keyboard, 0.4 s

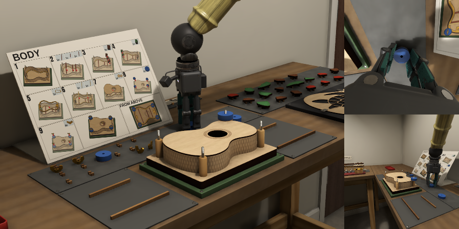R 29 523 1450, 0 100 0, -23 0 97, 37. Base. Camera 1437, -1 33 94, 100 4 0

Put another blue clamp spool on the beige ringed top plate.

> a14 r47 s45 x10
